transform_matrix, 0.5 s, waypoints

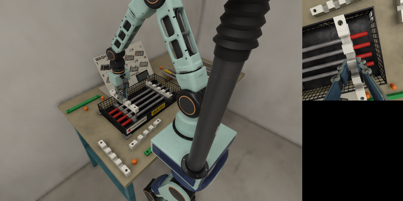R 460 35 140, 0 0 -100, -1 100 0, 23. Base. Camera -178 425 752, 54 -53 -65, -70 -71 -1
matrix: -1.000 -0.012 0.001 0.460 -0.012 1.000 0.000 0.035 -0.001 0.000 -1.000 0.140; gripper: 0.023
base: 0.000 0.000 0.000

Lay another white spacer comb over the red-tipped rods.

matrix: -1.000 -0.011 0.002 0.460 -0.011 1.000 0.000 0.035 -0.002 0.000 -1.000 0.107; gripper: 0.000
